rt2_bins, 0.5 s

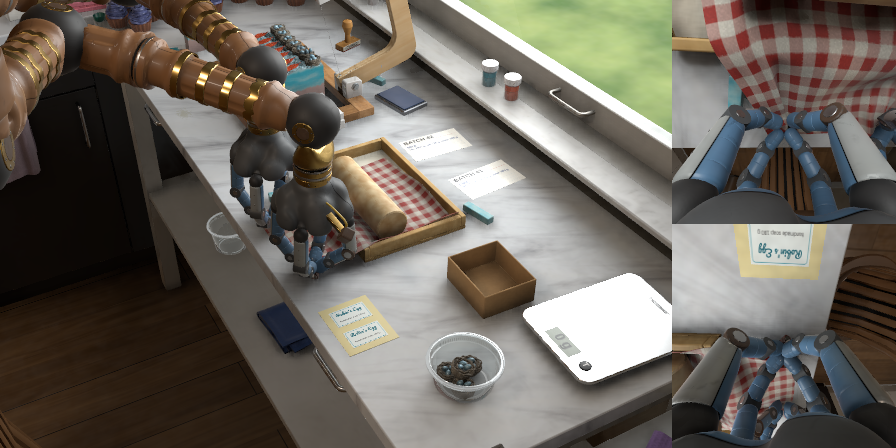R 547 -80 14, -5 5 -100, -75 66 7, 4, tips 0 -13 170, 9 -2 168, 0 10 168, -9 -1 168. L 537 76 14, -5 -4 -100, 75 -66 -1, 13, tips 0 19 174, 16 0 172, 0 -14 171, -14 0 172. Base. Camera 133 -1141 965, 32 73 -61, 90 -43 -4

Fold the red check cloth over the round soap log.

0 129 129 127 128 129 128 240 128 120 134 140 128 137 128 139 138 117 128 137 128 126 128 128 128 128 200 128 141 134 149 128 139 128 106 140 106 128 139 128 128 128
